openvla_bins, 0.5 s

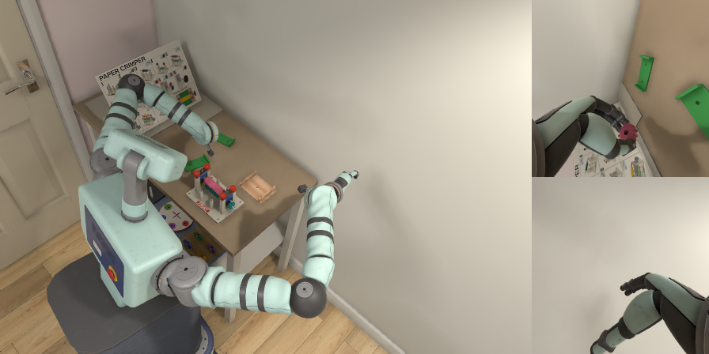R 245 32 1352, 24 29 92, 64 -77 7, 81, tips 13 -10 103, 18 89 104, 3 90 105. L -279 -171 1684, -68 21 70, -44 65 -62, 20, tips 13 -22 104, 20 -55 106, 5 -55 106. Base. Camera 1363, 9 -62 -78

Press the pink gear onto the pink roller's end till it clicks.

129 129 128 128 128 128 255 128 128 128 128 128 128 128 128 128 129 129 127 128 128 128 16 128 128 128 128 128 128 128 128 128 130 64 72
